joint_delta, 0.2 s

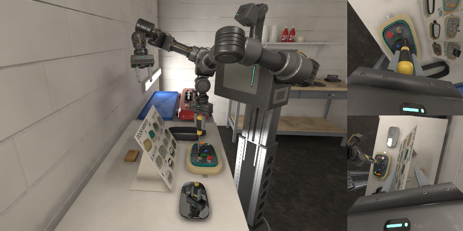R joints 118 47 -98 99 -67 31 -101, 551 -229 439, 14 51 -85, 97 -26 0, 46. L joints 109 -9 -109 115 -63 8 48, 356 -33 218, 1 0 -100, 26 -97 0, 29. Torso joints 890. Base. Camera 987 677 625, -52 -78 -35, -83 55 0

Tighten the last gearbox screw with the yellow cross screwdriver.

R501498499495499503497500 L512494479500528500172471 T498 B500500500
